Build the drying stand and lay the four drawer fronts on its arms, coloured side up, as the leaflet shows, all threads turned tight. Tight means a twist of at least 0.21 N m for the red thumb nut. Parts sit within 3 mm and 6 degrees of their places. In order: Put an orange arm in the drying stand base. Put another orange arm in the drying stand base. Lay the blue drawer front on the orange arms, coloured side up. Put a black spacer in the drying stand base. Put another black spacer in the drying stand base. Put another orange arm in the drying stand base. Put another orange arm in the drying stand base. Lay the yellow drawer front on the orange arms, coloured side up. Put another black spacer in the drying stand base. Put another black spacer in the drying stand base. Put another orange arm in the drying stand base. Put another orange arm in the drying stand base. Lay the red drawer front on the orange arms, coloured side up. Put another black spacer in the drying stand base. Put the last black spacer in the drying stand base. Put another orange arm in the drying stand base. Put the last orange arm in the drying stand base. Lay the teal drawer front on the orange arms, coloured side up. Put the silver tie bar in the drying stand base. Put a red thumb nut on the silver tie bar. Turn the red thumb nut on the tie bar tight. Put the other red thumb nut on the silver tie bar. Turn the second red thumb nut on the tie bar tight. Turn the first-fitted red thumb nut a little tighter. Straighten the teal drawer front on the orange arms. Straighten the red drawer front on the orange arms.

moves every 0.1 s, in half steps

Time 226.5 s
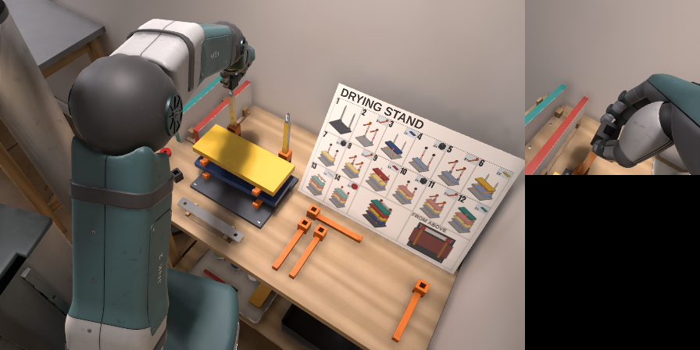C553 R480652436473594519556499583019t515530624i523565625m506564625e466568321

R500530500
R501530498
R500532500
R500534500
R500538500
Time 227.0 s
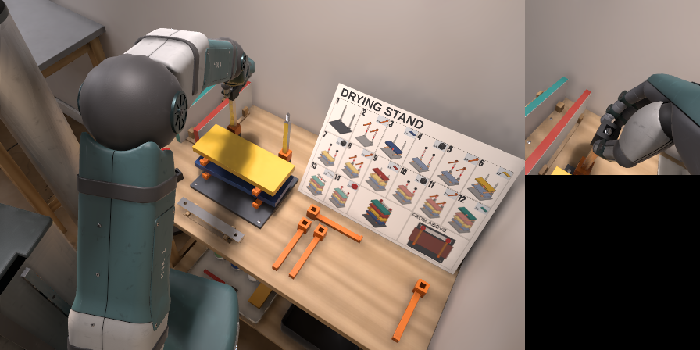C553 R480661436473594519556499583019t515530624i523565625m506564625e466570324

R500552497
R501568498
R500574500
R500572500t502523492
R500558500
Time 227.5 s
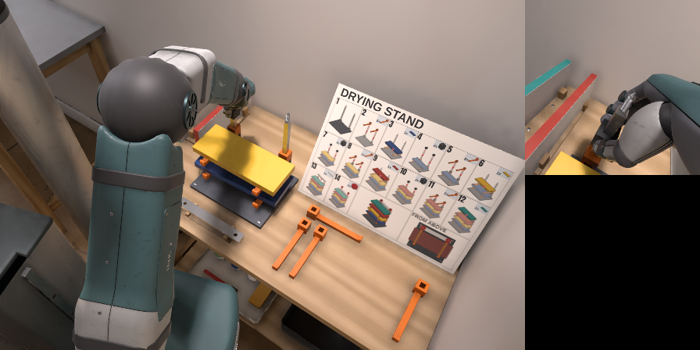C553 R480675436473595519556499583019t515530624i523565625m506564625e468576331

R500542500
R501528498
R501522498
hold
R500504500
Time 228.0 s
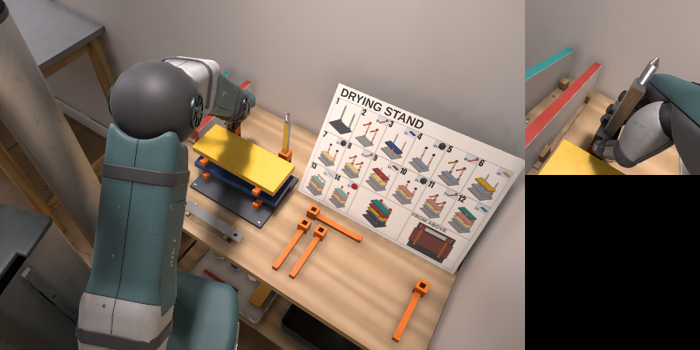C553 R480685436473594519556499583019t515530624i523565625m506564625e468579334

hold
Rt501522492
Rt501517495i499491498m499492497
Rt500506499i500497499m500497499
Rt500499500i500501500m500501500
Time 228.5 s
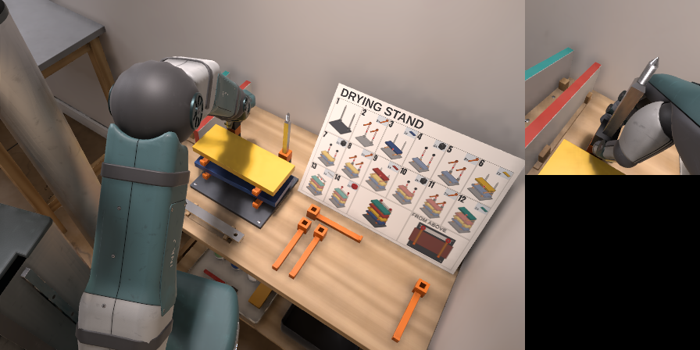C553 R480685436473594519556499583020t515529625i524565625m506565625e468579334

Rt500497500i500503500m500503500
Rt500496500i500505500m500505500
Rt500487500i500513500m500513500
R500498500t500489500i500509500m500510500
Rt500493500m500505500
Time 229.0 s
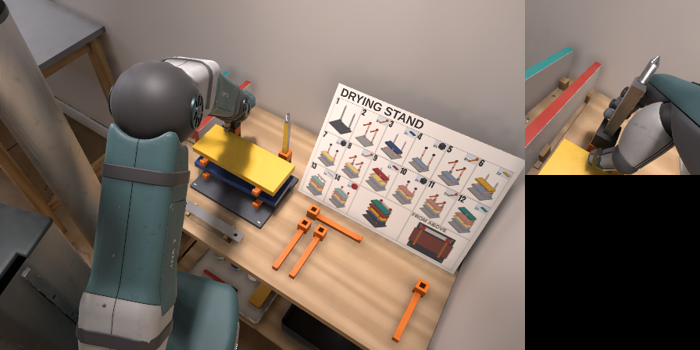C553 R480685436473594519556499583045t515517625i524577625m506577625e468579334

hold
hold
R500498500
R502486497
R507472493500502500500
R511460491
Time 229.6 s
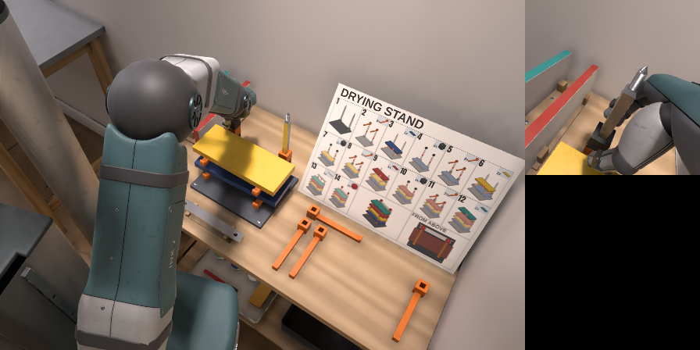C553 R481681435473594519556499583046t515516625i524577625m506577625e468578333

R514452490501500498500
R521438488500496493500
R530424485499490487500
R538412481498482479500
R537410475496476470500
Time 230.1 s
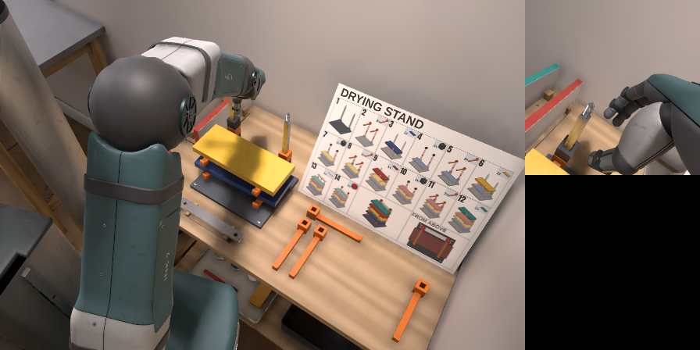C553 R488663432483597517548493587046t515516625i524577625m506577625e469570324

R521442453494468467500
R497488432494464464500
R474536425495466469500
R461564431496472478500
R455578439496478485500
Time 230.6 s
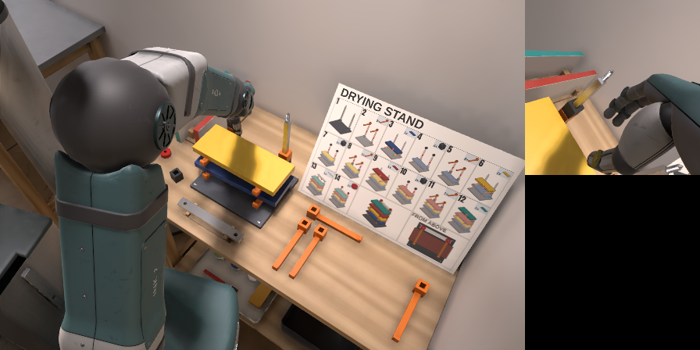C553 R486665416504599512521487597046t515516625i524577625m506577625e466563313

R456576444497482490500
R462566453496484492500
R469554464497488493500
R481532479
hold
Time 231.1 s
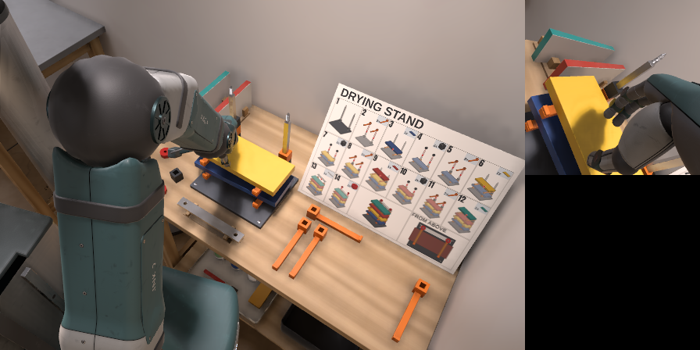C553 R478680406509599511508488599046t515516625i524577625m506577625e464564315

R498500499500500500500
hold
hold
B496500500
B492500500
B492500500
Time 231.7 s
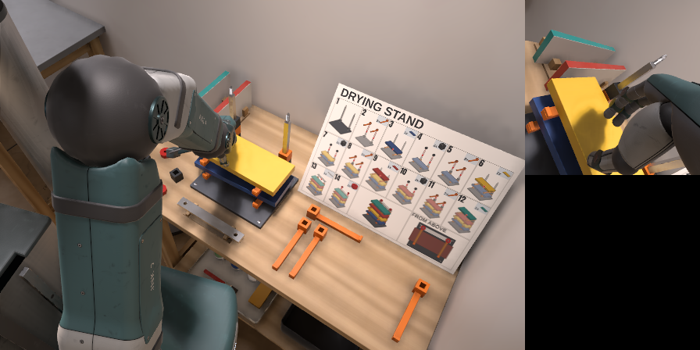C553 R477680406509599511508488599046t515516625i524577625m506577625e463564315

B497500505
B500500519
R500498500 B501500539
B500500555
B500500564
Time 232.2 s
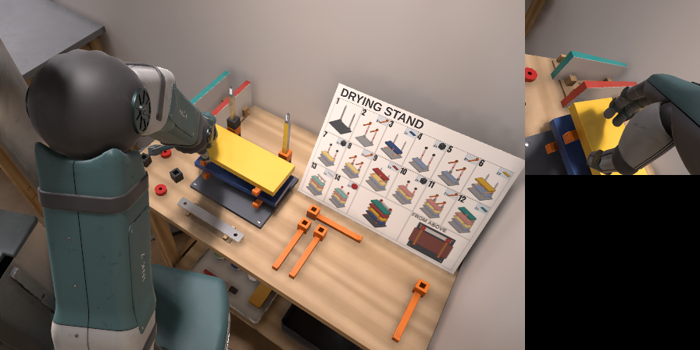C553 R466680409508599512501488599046t515516625i524577625m506577625e458564317

R500500500 B500500565
B500500560
B500500548
B500500531
R502500499
